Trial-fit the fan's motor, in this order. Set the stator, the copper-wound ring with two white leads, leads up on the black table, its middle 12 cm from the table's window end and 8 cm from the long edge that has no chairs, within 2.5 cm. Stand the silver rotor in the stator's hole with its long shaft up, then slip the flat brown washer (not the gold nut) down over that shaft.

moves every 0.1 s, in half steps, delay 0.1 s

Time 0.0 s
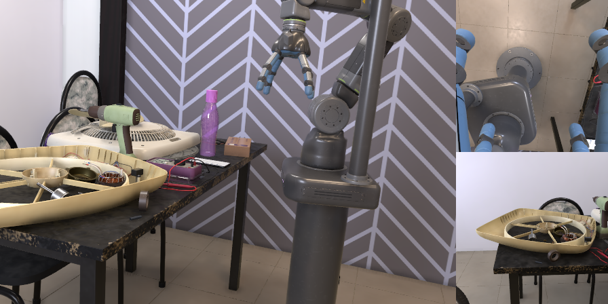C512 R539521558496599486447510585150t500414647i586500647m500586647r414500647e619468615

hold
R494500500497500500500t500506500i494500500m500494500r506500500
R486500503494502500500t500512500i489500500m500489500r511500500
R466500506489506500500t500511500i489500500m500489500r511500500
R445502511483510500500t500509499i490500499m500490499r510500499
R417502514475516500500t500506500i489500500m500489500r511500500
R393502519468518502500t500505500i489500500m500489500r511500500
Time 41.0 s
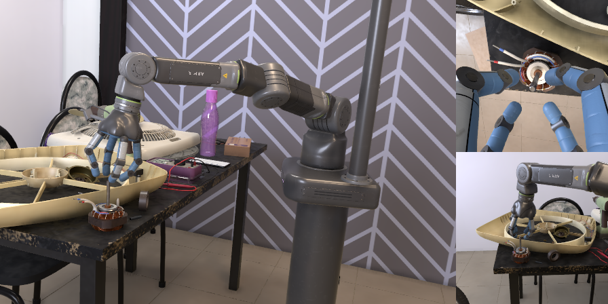C512 R436574514480598490587522543045t500470646i530500646m500531646r470500646e528520564

hold
hold
hold
R496496507497498503500t500496500i504500500m500503500r496500500
R492494517494494506500t500491500i509500500m500509500r490500500
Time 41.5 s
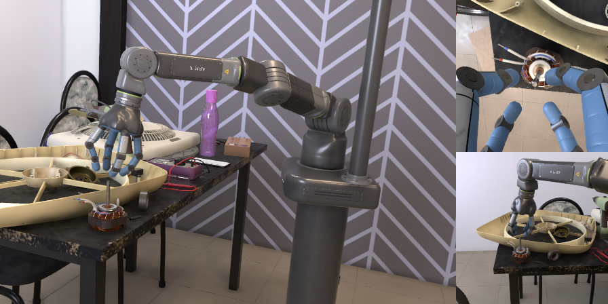C512 R436571514480597489587523543045t500470646i530500646m500531646r470500646e528519564

R486488534490486510500t500486500i514500500m500514500r485500500e537444494
R480486553485480513500t500483500i517500500m500517500r482500500
R474482570480474517500t500482500i519500500m500519500r481500500
R470484580476470522500t500482500i519500500m500519500r481500500
R469486587476468524500t500487500i515500500m500515500r485500500
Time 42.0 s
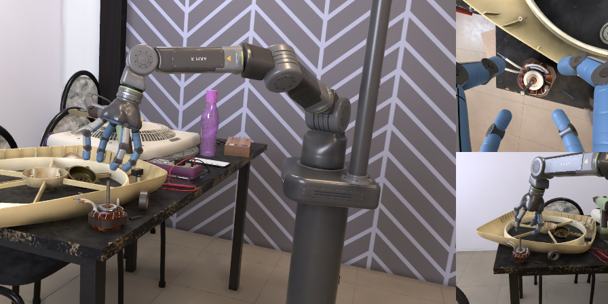C512 R432569522474594477579534550088t500447646i551500647m500551647r449500646e535508564

R466490590474468524500r491500500
R465494591474468524500t500497500
R465500591474468524500
R465504591474466524500
R463508590474466524500
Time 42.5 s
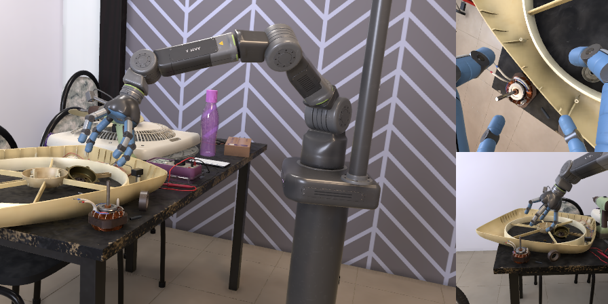C512 R425567540467582453559556558110t500437646i563500647m500563647r437500646e535494574

R463512590474466524500
R462514588474466524500
R463520590474466524500
R462524588474466524500
R465540583475470523500
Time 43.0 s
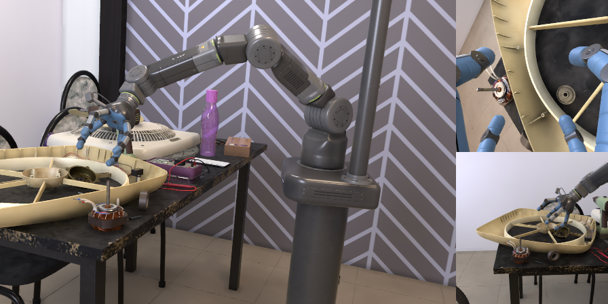C512 R418569555468568434537573557110t500437646i563500647m500563647r437500646e524494590

R470556571478474520500
R480572550483482514500
R489578528
R493578510496494504500e472556509
R494574500
